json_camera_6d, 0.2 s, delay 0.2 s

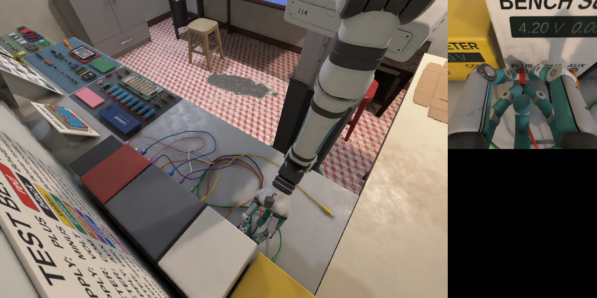R 82 241 589, -51 86 6, -16 -16 97, 24, tips 0 -29 147, 27 -9 146, 6 8 146, 12 -17 93, -7 -3 146. Base. Camera 669, -3 -60 -80
{"arm": {"position": [0.082, 0.241, 0.589], "rotation": [-0.845, -0.488, -0.217, -0.156, -0.162, 0.974], "gripper": 0.024, "thumb": [0.000, -0.029, 0.147], "index": [0.027, -0.009, 0.146], "middle": [0.006, 0.008, 0.146], "ring": [0.012, -0.017, 0.093], "little": [-0.007, -0.003, 0.146]}, "base": [0.000, 0.000, 0.000]}

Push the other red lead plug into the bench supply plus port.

{"arm": {"position": [0.083, 0.240, 0.590], "rotation": [-0.845, -0.488, -0.217, -0.157, -0.162, 0.974], "gripper": 0.024, "thumb": [0.000, -0.029, 0.147], "index": [0.027, -0.009, 0.146], "middle": [0.007, 0.009, 0.146], "ring": [0.012, -0.017, 0.093], "little": [-0.010, -0.003, 0.146]}, "base": [0.000, 0.000, 0.000]}
